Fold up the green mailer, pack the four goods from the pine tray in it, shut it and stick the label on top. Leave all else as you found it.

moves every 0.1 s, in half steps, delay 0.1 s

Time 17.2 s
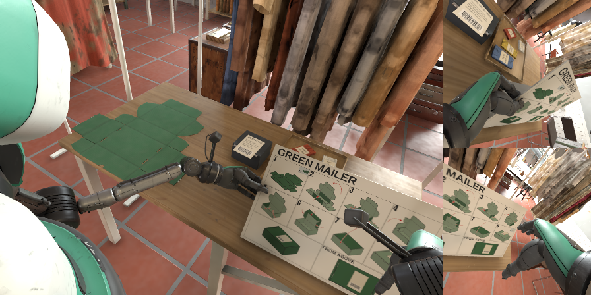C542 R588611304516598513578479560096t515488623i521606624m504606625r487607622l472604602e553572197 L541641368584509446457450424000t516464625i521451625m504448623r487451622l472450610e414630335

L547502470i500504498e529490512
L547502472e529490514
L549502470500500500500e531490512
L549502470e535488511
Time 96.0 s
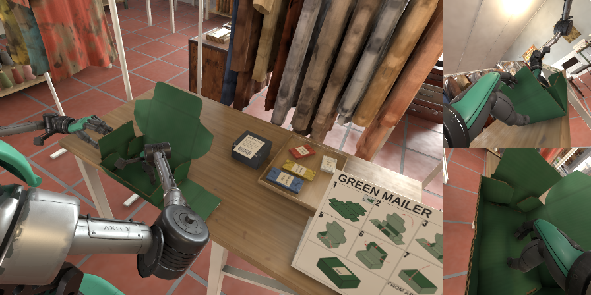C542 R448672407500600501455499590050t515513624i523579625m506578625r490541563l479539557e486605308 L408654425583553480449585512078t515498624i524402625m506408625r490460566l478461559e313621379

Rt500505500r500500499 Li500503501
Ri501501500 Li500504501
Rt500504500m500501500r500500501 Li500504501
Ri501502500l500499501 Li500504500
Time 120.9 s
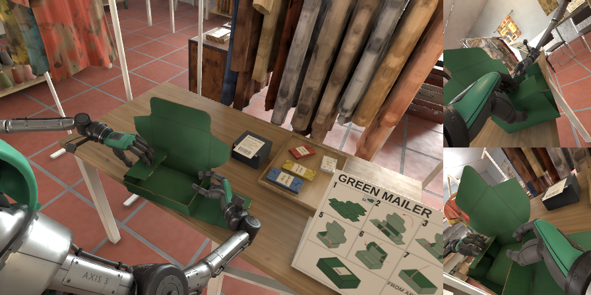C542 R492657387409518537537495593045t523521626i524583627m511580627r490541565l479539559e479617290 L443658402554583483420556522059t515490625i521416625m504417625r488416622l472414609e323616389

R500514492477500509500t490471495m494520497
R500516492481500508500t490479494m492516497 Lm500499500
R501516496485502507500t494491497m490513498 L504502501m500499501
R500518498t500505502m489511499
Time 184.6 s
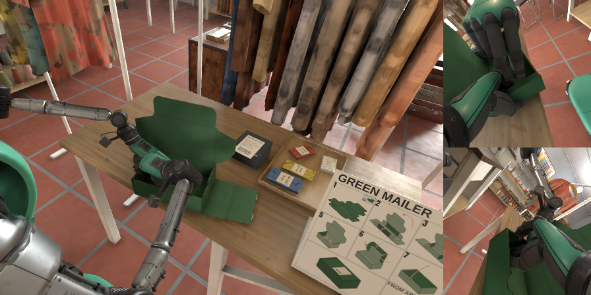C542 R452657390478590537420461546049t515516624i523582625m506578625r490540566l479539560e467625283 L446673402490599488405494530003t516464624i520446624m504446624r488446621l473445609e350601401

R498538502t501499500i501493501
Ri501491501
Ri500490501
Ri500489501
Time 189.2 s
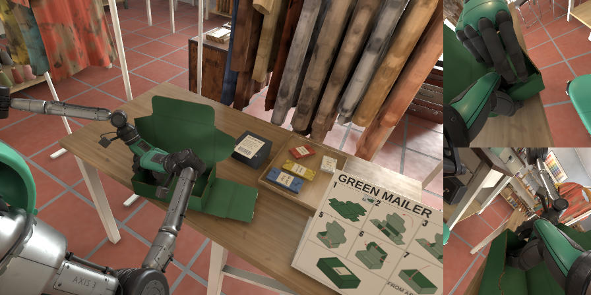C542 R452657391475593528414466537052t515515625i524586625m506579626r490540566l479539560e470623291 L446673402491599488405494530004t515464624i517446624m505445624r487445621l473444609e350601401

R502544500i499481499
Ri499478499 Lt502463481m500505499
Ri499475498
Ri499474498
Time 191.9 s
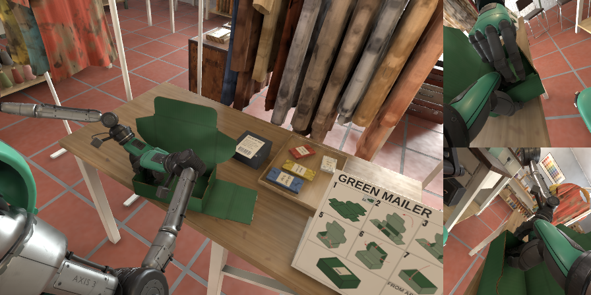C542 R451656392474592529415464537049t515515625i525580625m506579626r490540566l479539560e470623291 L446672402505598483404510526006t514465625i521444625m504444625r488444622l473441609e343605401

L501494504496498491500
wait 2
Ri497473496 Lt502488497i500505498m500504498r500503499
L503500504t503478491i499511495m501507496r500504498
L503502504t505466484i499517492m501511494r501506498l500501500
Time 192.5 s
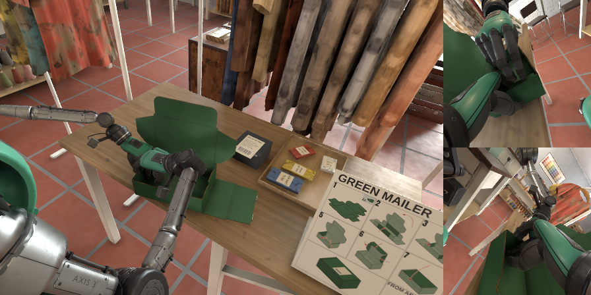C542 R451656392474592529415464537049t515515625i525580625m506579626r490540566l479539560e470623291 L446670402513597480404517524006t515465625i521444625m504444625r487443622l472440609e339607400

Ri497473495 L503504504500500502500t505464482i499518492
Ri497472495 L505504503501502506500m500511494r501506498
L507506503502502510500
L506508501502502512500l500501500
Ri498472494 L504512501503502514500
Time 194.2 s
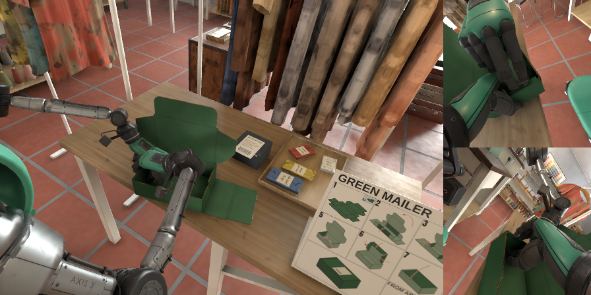C542 R451656391474592529414464537048t515515625i523578625m506579626r490540566l479539560e470623291 L446671401489599488404493528003t516465625i517447624m504447623r488447621l472443609e351600402

L501526506
L501532506499500504500
L501534504
L501538504
L499542506499498504500
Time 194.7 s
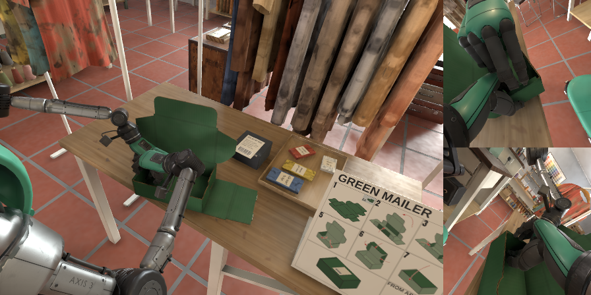C542 R451656391474592529414464537048t515515625i523578625m506579626r490540566l479539560e470623291 L446671401488599488405492529003t516465625i517447624m504447623r488447620l472443609e352600402

L499544506
L499544504
Ri499474495 L499542504499500504500
hold
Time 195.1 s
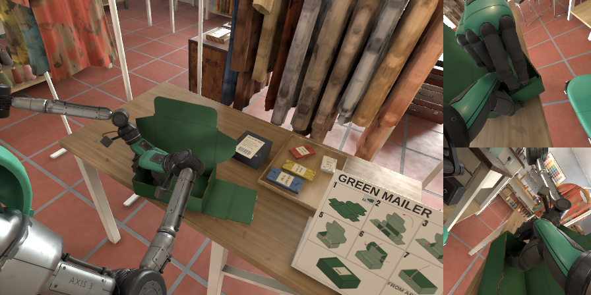C542 R451656391474592529414464537048t515515625i523578625m506579626r490540566l479539560e470623291 L447672401488599488404492528003t516466625i517448623m504448623r488448620l472443609e353600401

hold
L497534505t501479493i502507497m500503499r500501500
Ri500474495 L497528505498498500500t499500500i500501500m500501500r500499500
L497522507498498498500t500501500i499499500m500499500l500499500
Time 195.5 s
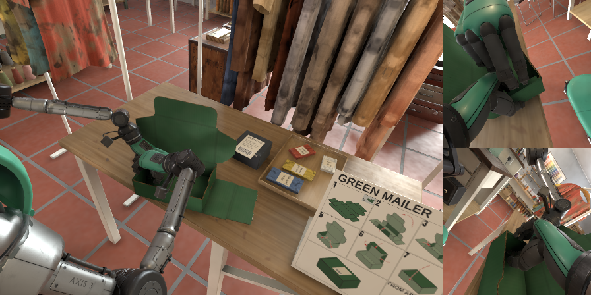C542 R451656391474592529414464537048t515515625i523578625m506579626r490540566l479539560e470623291 L447672401488598488405492529004t516467625i518448623m504448623r488447620l472443609e353600401

L497514507497498496500t500501500i499498500m500498500r500498500l500498500
L497498507499498496500t500501500m500497500r500497500l500497500
L498486509501498496500t500502499i500497500m500497500r500496500l500496500
Ri496473495 L500468512503500493500t500507499i500490501m500490501r500491500l500492500
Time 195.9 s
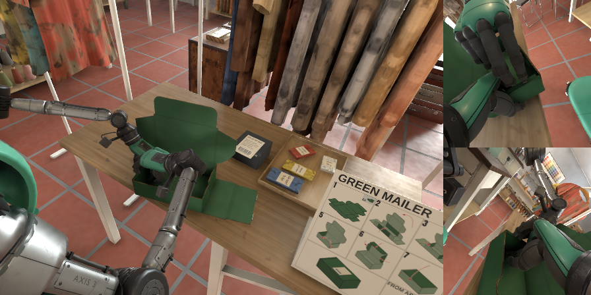C542 R452656392474592529415464538049t515515625i526579626m506579626r490540566l479539560e470623291 L446673402491599487404495528010t516469625i517445624m504444623r488444620l473440609e350601402

L501454516506500491500t499501499i501493500m500496501r500495501l500497500
L502444518508498490500t499504500i502490501m500492502r500492501l500494500
Ri497473495 L499440516509498492500t499504500i502493501m500493501r500492501l500493500
Ri498472494 L495444517509500496500t499504500i503495501
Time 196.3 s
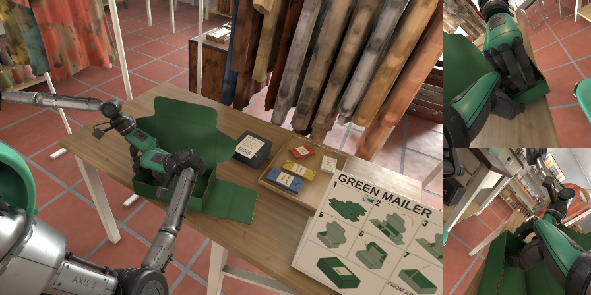C542 R451656391474592529415464537049t515515625i524579626m506579626r490540566l479539560e470623291 L446661405498600492404500527023t516473625i518434625m504436625r488436621l473433609e344599404

L491452518508500498500e477472517
L487474515504500499500e478480513
L486496511502500500500
L491512508
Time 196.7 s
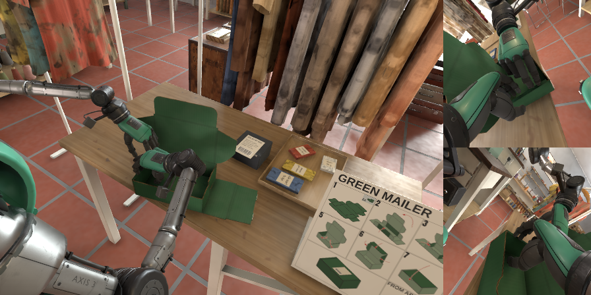C542 R451656392474592529415464537049t515515625i524579625m506579626r490540566l479539560e470623291 L443652407500600498404501527030t515476624i521431625m504431625r488431622l473428609e339593408

L499518506
L503522505
L503522504
L501518504i500499500
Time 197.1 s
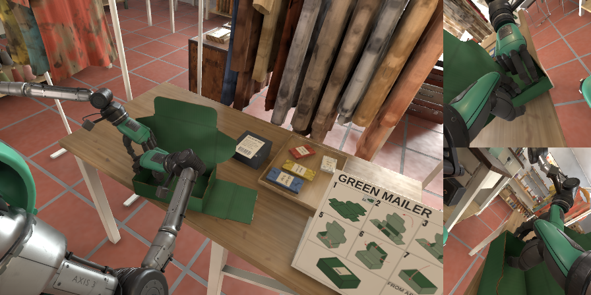C542 R451656392474592529415464537049t515515625i524579625m506579626r490540566l479539560e470623291 L442655408500600498404501526030t515476624i521432625m504431625r488431622l473428609e338594408

hold
Ri497473494 L501516504i500498501m500499501
hold
Lt500499500i501497501m500498501
L501522504
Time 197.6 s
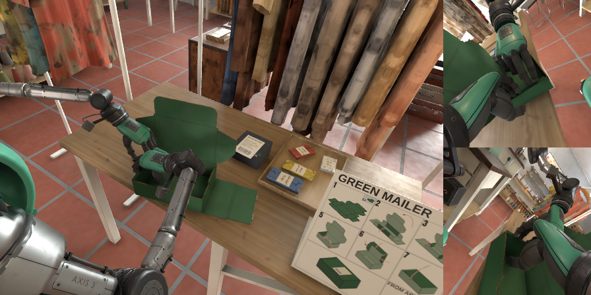C542 R451656391474592529414464537048t515515625i523578625m506579626r490540566l479539560e470623291 L442655408501600498404502526029t515476624i521433625m504432625r488431622l473428609e338595407

L501526504i501496501
L501530504
L499536504m500497502
Ri499474495 L499540504i500494502
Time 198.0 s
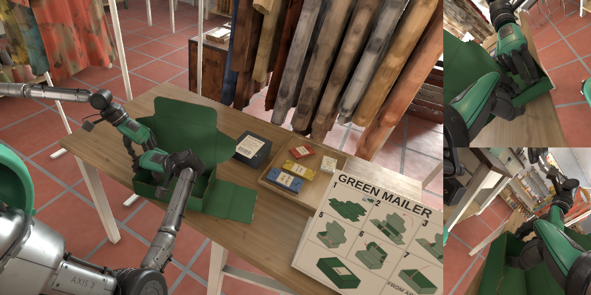C542 R451656391474592529414464537048t515515625i523578625m506579626r490540566l479539560e470623291 L443655408502600498404503526028t515475624i521433625m504432624r488431622l473428609e338595407

L497544505m500496502
L497544505i500492502m500495502
Li500491503m500493503
L497546505i500490503
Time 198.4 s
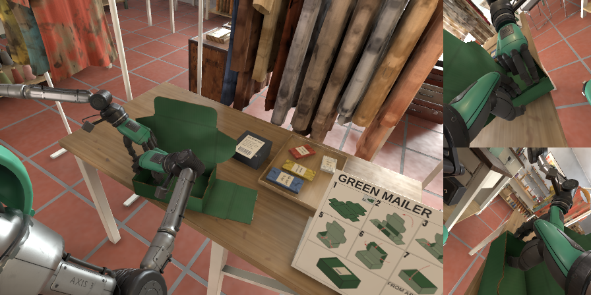C542 R451656391474592529414464537048t515515625i523578625m506579626r490540566l479539560e470623291 L443655408504600498404504526026t515475624i521435624m504434624r488431622l473428609e338596407

Li500489503m500492503
Li500488503m500492503
Li500487503m500491503
R508548500i500475496 L495544505i499486503
R508538500 L495538505i499485503m499490504
R508528500 L497530505i499485503
R508518500 L499522504i500485502
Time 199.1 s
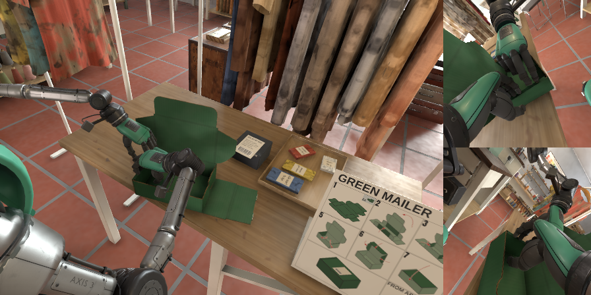C542 R451656392475593529414465538048t515515625i524577626m506579626r490540566l479539560e470623291 L443655408503600497404504527029t515475625i521433625m504431625r488431622l473428609e337596407

R510508500i498477495 L501514504i500485502
R512496500 L501506504i500497500
R511474502i500509502 L500496502t500503500i500506499m500490503r500497500l500497500
R520462498i501521504 L500488500t500507500i500503498m500485502r500493500l500493500
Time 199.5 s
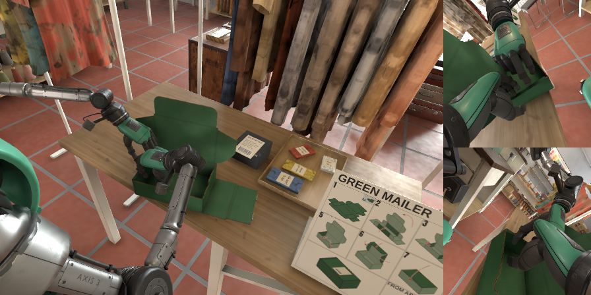C542 R452656391478594526413469539037t515515625i523554621m506579626r490540566l479539560e471623291 L443655408501600498404502527036t515475624i521420627m504430626r488431622l473428609e337595407

R533456493498502498500t500501500i501520503m500499500 L502478498t500503500i500505499m500501498r500497500l500498500
R547462488496512499500t500495500i500516501m500504500 L509478494500496500500t500506500i500497500m500501498r500494500l500495500
R556476484491520498500t500490500i500515500m500510500 L518484490500492500500t500509500i500493500m500498498r500491500l500494500
R560488482487528498500t500487500i500514500m500513500 L532490485500482500500
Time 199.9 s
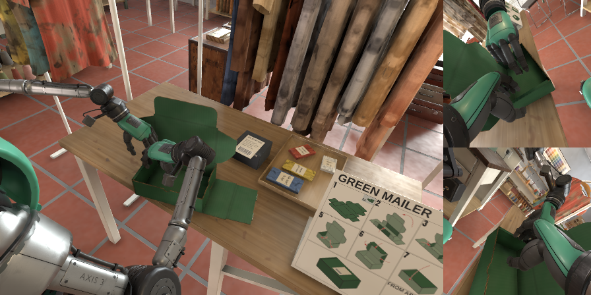C542 R461647390481595525415472545052t515513625i524580626m506581626r490540566l479539560e475620290 L444651407500600498403501525044t515482625i521424626m504422626r488424622l473422609e338593408

R561494481487534497500 L543498483502474502500e533496499
R560496482487534497500 L551502479502468500500i500498500l500497500e540498496
R560496482487534497500 L555504479502466500500
R561496481487536497500i500501500 L555504479502464500500
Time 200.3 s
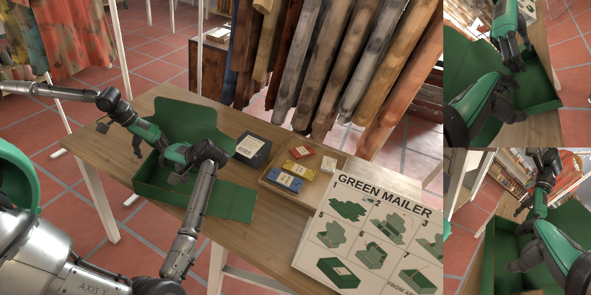C542 R475645386488598519428479566075t515502625i524591625m506592626r490540566l479539560e479617284 L454650404500600499400500504057t515489624i521418626m504417625r488417622l473416609e344593408

R560498482485536497500 L551504479502466500500
R560496482485534497500 L532504485502480498500
R561494481487534495500 L511502494
R560496482487534495500
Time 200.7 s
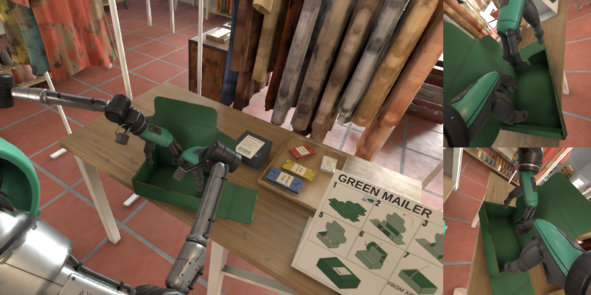C542 R489644381494599511448488585075t515501625i524592626m506592626r490540566l479539560e482614280 L463651400500600499401500485057t515489624i521417626m504417625r488417622l473415609e354595404

R560496484487536497500 L498500500500500500500
R561498488487536497500
R563502491487536497500
R565506499489536498500
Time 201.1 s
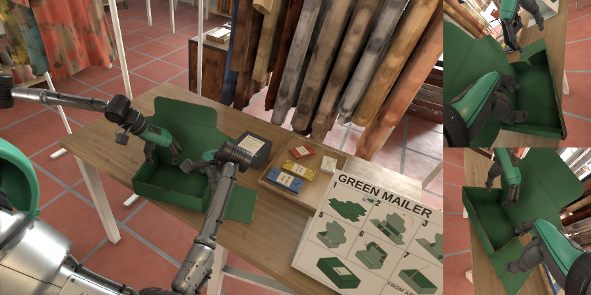C542 R501644378498600502470497595075t515501625i524592626m506592626r490540566l479539560e484610277 L462651400501600499401500485057t515489624i521417626m504417625r488417622l473415609e354595404

R566508505491536498500
R565510509493536497500
R565512509494536499500
R566514511494536499500
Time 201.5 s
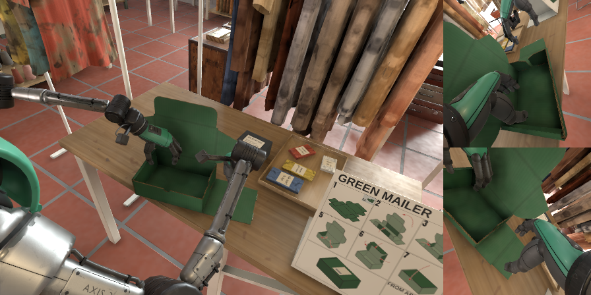C542 R517646379498600495501505600075t515501625i524592626m506592626r490540566l479539560e486609281 L462651400501600500401500485057t515489624i521417626m504417625r488417622l473415609e354595404

R562516514493534497500
R550526526495528497500
R537540541498520498500
R520556557498510498500
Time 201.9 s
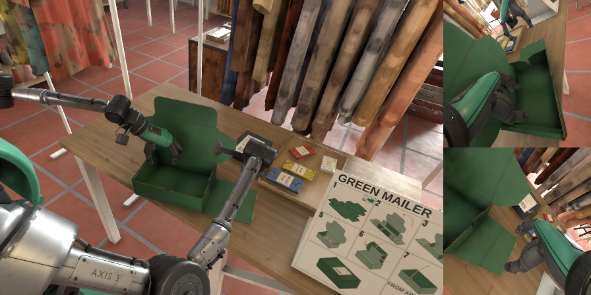C542 R529651384497600491524509597075t515501625i524592626m506592626r490540566l479539560e487608289 L462651400500600500401500485057t515489624i521417626m504417625r488417622l473415609e354595404

R507562564
R499542543
R497514517502500498500 L500500500
hold
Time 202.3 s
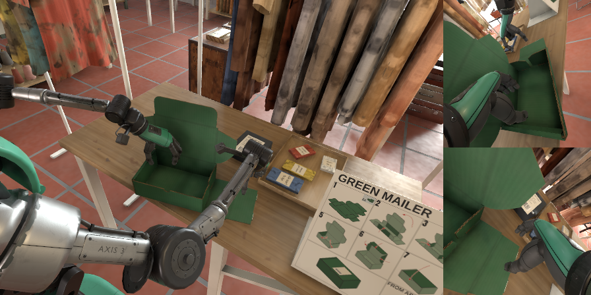C542 R531661394496599490527511596075t515501625i524592626m506592626r490540566l479539560e485609303 L462651401500600499401500485057t515489624i521417626m504417625r488417622l473415609e354595404

R498500498
hold
hold
L498500500
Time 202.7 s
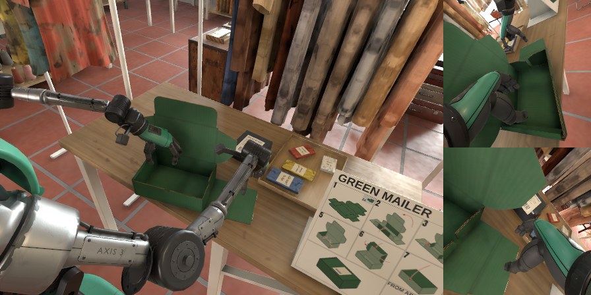C542 R531661394497600491527510596075t515501625i524592626m506592626r490540566l479539560e484609303 L463651400501600500401500485057t515489624i521417626m504417625r488417622l473415609e354595404

L496500501
hold
hold
hold
hold
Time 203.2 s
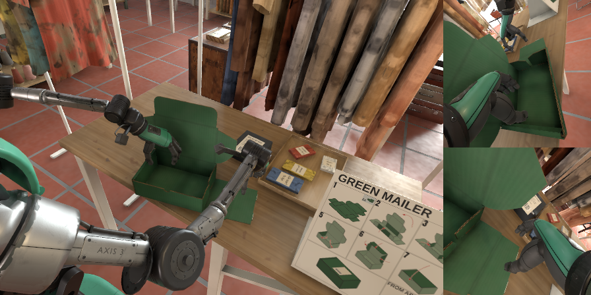C542 R531661394497600491527510596075t515501625i524592626m506592626r490540566l479539560e484609303 L462651400500600499401500485057t515489624i521417626m504417625r488417622l473415609e353595404

Lt500503500i501497500m500499500r500501500
Lt500510501i501489501m501493501r500516495l501507501
Lt500517500i502483500m501485501r501533480l503526495
Lt500519498i502485499m502480500r502539457l506545473
Li502490498m502484499r502525455l504537455
Li501494499r501507470l502516460
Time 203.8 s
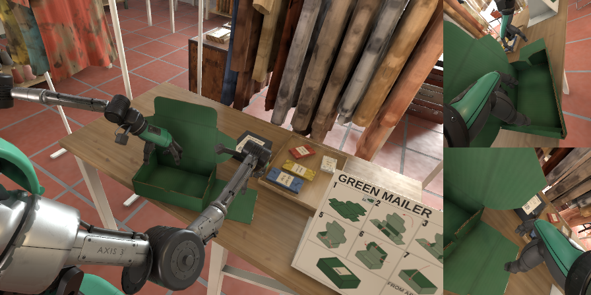C542 R531661394497600491527510596075t515501625i524592626m506592626r490540566l479539560e484609303 L462651400500600499401500485089t515505625i523400626m505402627r489452599l477445601e353595404

Lr501501487l500500480
Lr500500495l500498494
Li500499500l500499497
hold
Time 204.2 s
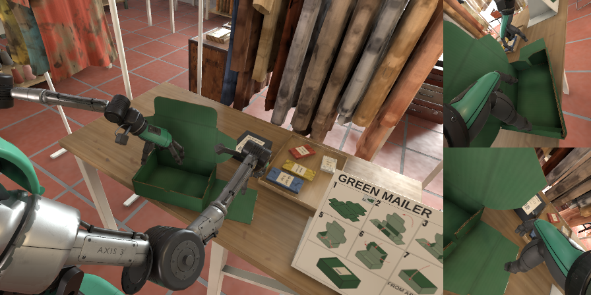C542 R531661394497600491527510596075t515501625i524592626m506592626r490540566l479539560e484609303 L462651400501600499401500485096t515512623i524396625m507394625r490460568l478461562e353595404

Lr500500499l501500499
hold
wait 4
L504502497500498500500t500498501i500502501
R498502500 L525524491500488500500t500489501i500509501m500506500
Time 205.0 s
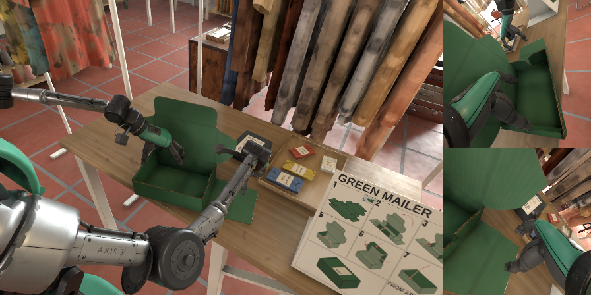C542 R531661394497600491527510596075t515501625i524592626m506592626r490540566l479539560e484609303 L462651400500600499401500485096t515512623i524394624m507394625r490460566l479461560e353595404

R494508499 L546546486500480500500t500484501i500514501m500512500
R496526499 L544558487500482500500i500512500m500512500
R498542498 L529560490502486500500t500489500i500510500m500511500
R497552496 L513560495t500494500i500504500m500512500
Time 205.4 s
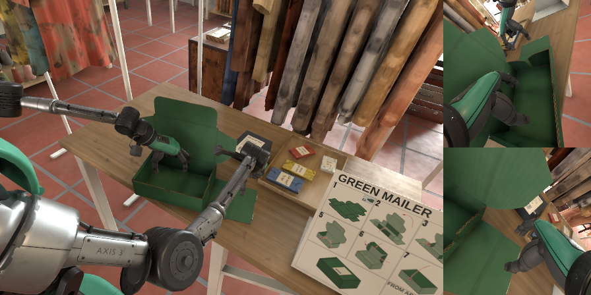C542 R530663394497600491527510596075t515501625i524592626m506592626r490540566l479539560e484610303 L469659398500600499403500475076t515497624i524408626m507404625r490460566l479461560e361599399

R497550496 L504558499t500494500i500504500m500510500
R494532491 L500546500i500504500m500505500
R492510483 L498528500i500504500m500502500
R479506476498504500500 L500518498t500495500i500501500m500503500l500500499
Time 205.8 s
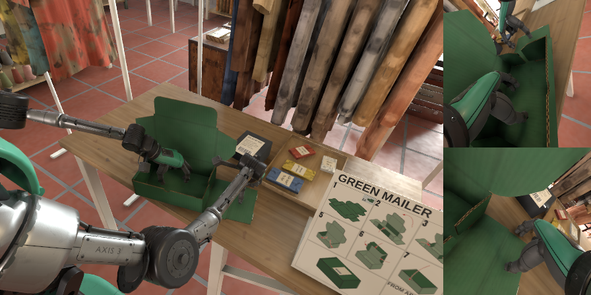C542 R530672393497600491527509596076t515501625i524592626m506592625r490540566l479539560e482612304 L471671398500600500404500472060t515490624i524414626m506416626r490460566l479461560e365604394

R464506475498510502500m500498500 L500514498t501500500i500501500m500501500l500501500
R458506476498512502500m500497500 L486508501500504500500t500501500e490496510
R456508476496512501500i500498500m501496500 L471508506500510500500i500501500
R454508477496512501500m502495501 L465508509500512500500t501501500m500498500
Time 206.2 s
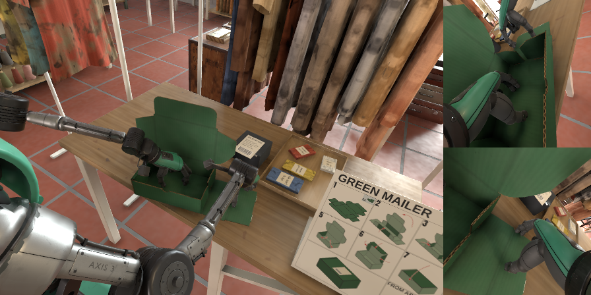C542 R524672389497600493533508594078t515501625i524593625m505595625r490540566l479539560e480615295 L470673397501600500404501473056t514488624i524416626m506418625r490460566l479461560e364604394

R454508477496512503500m502495501 L465508507498512502500
R454506477496512503500m501495501 L465508507500512502500
R456508476496512503500m501495501 L463508508500512500500
R455508479496512503500m501494500 L463508508498514502500
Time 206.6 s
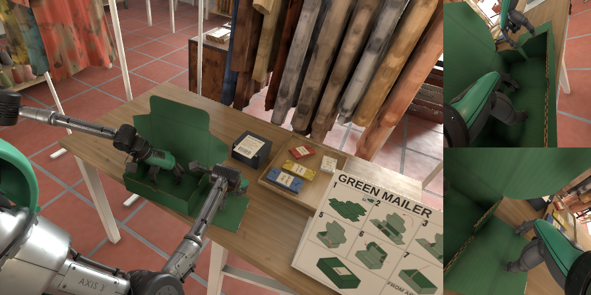C542 R515672384497600493542508591076t515501625i523591625m506594625r490540566l479539560e477618287 L463673399501600500402501482057t515489624i524417626m507417625r490460566l479461560e357603398

R454508477496510503500 L463508508500514502500t499501501
R454506477496510503500 L463508508500512502500t499502501
R459502480496510503500m501495501 L463508508500512502500m500501500
R478482492496508503500i501501500 L463508508500512500500t499502500
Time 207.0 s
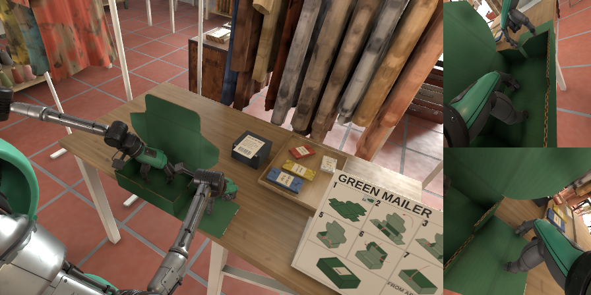C542 R506672379496600494549507587075t515501625i523591625m507592625r490540566l479539560e473621280 L456673400501600500400501491057t516488625i524417626m506416625r490460566l479461560e350602401

R495462505496502503500t500501500i501497500m500498500 L465510507498512500500
R504454507500496500500t500507500i500495500m499502500 L476514505t498503500
R502464498504488497500t500509500i500495500 L488518502t498505500
R496478482507480493500t500503500i500495500 L492524502t497506500
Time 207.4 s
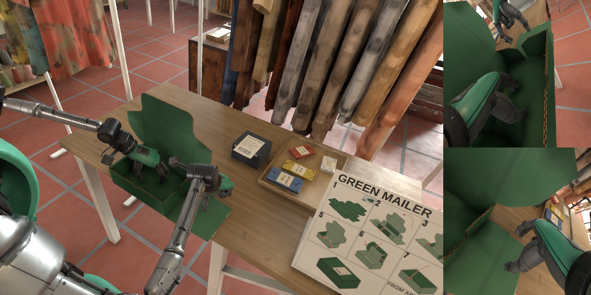C542 R504666379495600493551508586070t515503625i524588625m507589626r490540566l479539560e473620279 L451673401501600499400501499054t517486624i524417626m506417625r490460566l479461560e345600403

R492492471510474488500t500503500i500496500m500501500 L492528502t497507500
R489500466514470487500t500502500i499498500m500498500 Lt496507500
R489500466514468489500t501515499i499494500m500492499r500500498l500500498e498478433 Lm500499501
R489500468512468489500t500502500i500499500m500496500r500499500l501500500e499472437 Lt496507500
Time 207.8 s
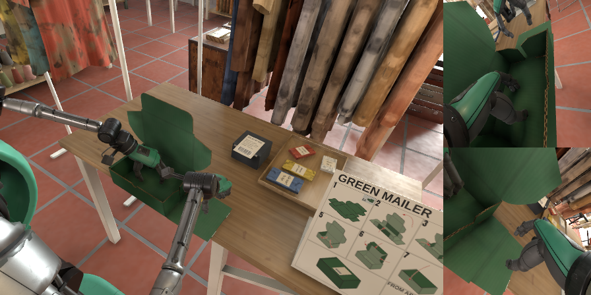C542 R503663374503600499538500593063t515509625i524583625m506591626r490540566l479539560e474617268 L451674401501600499400501499054t516487624i523418625m506418625r490460566l479461560e346601403

R489502468512470487500m500495500r500500501l500500501e504464440 L488528502t496507500i501498500m500498501
R489502468514470487500m500498500r500500501l500500501 Lt496508500
R489502468514470487500
R491500467512470487500i500501500 Lm500497501
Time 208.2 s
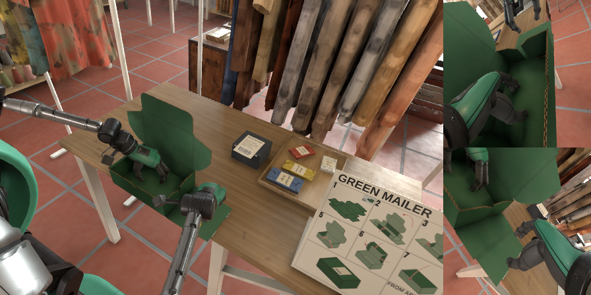C542 R500663366513598513511486598056t515512625i524582625m506584625r490540566l478539560e475609254 L451674400501600499400501499054t516487624i524418625m506418625r490460566l479461560e346601403

R489500468512470489500 Lt495509500
R489500468512468489500
R493500467512470487500 Lt495510500i500499500
R496502470510476490500
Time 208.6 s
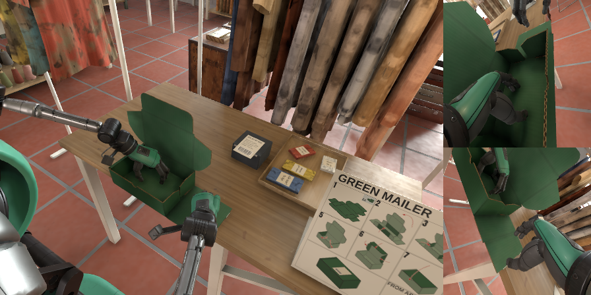C542 R498662358518595526486476596056t515511625i524583625m506583625r490540566l478539560e482593245 L451674400501600499400501499055t516487624i524417625m506418625r490460566l479461560e346601403

R500502480509482492500e571378547 Lm501496501
R497500486507484493500e547416539 Lt495511500
R489498488509480494500e512468510 Li499500500
R488500482509478494500e491500486 Lt495511500m501495501
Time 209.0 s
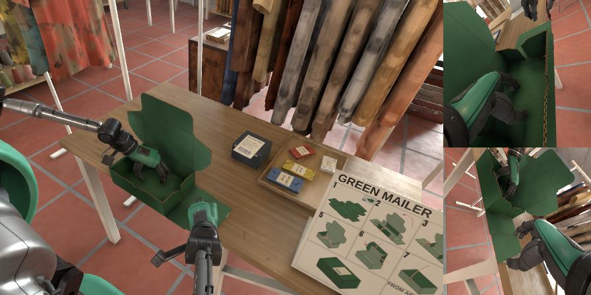C542 R498662353521591536470471591056t515511625i524583625m506583625r490540566l478539560e494570251 L451674400501600499400501499055t516488624i524417625m506418625r490460566l479461560e346601403

R493502477507480493500e485508479
R494502473508478490500e480512473 Lt494512500
R494502469510472488500e475514468
R491504467512470487500e476514470 Lt494513499
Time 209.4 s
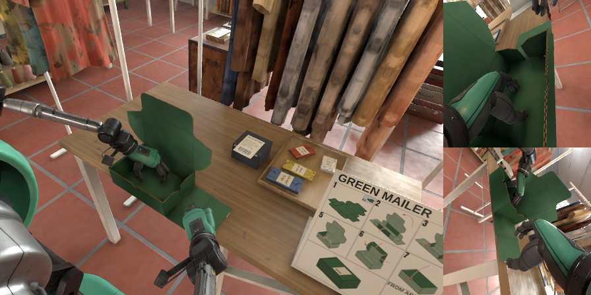C542 R496662348519587546453467582056t515511625i524583625m506583625r490540566l478539560e491571247 L451673400501600499400501499056t515488625i523417625m507417625r490460566l479461560e346601403

R491502467512470487500e481510479 Lm500496501
R495502476508478490500e487508486
R498502492503490495500
R500500502 Lt495512499
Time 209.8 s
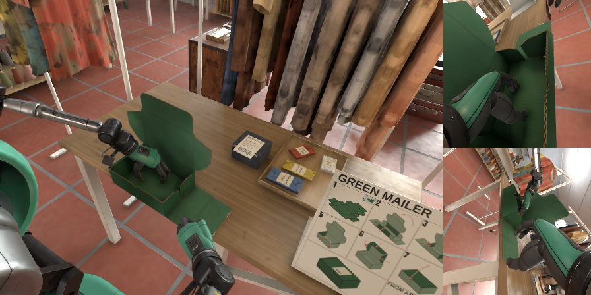C542 R494662342517581556436466569056t515511625i524583625m506583625r490540566l478539560e487573241 L451673400501600499400501499057t515488625i523417625m506417625r490460566l479461560e346601403

hold
Lt497511499
R507516496502500491500 Lt500498500i500502500m500501500l500499499
R515540485503500475500e472540481 Lt501491500i500504500m500504500r500500498l501499498
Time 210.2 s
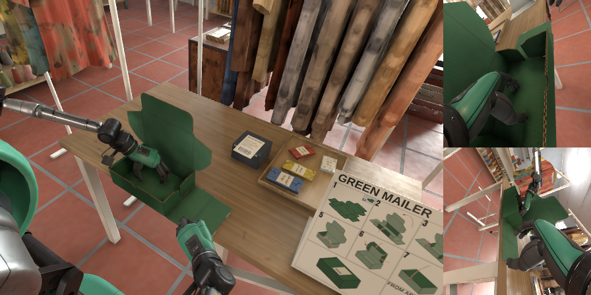C542 R494662341517580557434466567056t515511625i524583625m506583625r490540566l478539560e486573241 L451674400501600499400501499060t514491624i523417625m507417625r490460566l479461560e346601403

R519554482505502466500e458558476 Lt502484499i500508500m499508499r500500497l501500497
R517560484507502466500 Lt502482499i500509500m499509499r500500497l501500497
R517560494508502472500 Lt501484499m500505499r500500497
R518556509510502480500 Lt501489499i499507499m500499500r500500497l501500498
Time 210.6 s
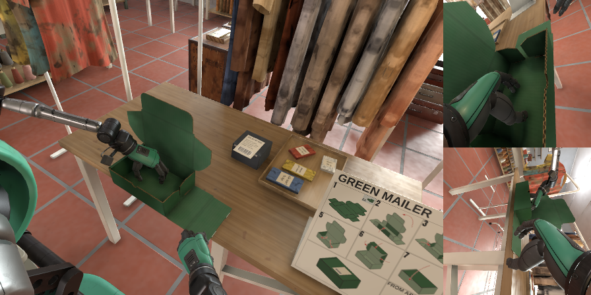C542 R498672338534572561428478566056t515511625i524583625m506583625r490540566l478539560e479584237 L450674401501600499400501499054t515488624i524416626m506423624r490460563l479461557e345601403

R522544526510500488500 Lt500493500i500504500m500497501r500500497l500500498
R526526538507500494500 Lt500495500i500503500m500496501r500500497l500500498
R525498534505500497500 Lt500497500i500501500r500499498l500499499
R519470521504498499500 Lt500498500m500497500r500498500
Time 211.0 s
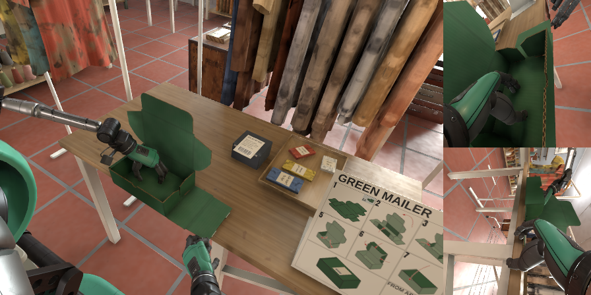C542 R502681342541563565427481565056t515511625i524583625m506583625r490540566l478539560e474598241 L450674401501600499400501499052t515488624i524419625m506422625r490460560l479461554e345601403

R513452516505492505500 Li501500500r500499501l500499501
R509448514510484510500 Lt500499500r500500502l500500502
R508452517513478516500 Lt500500501m500498501r500500503l500501502
R504456518514474520500 Li500500501l500501502
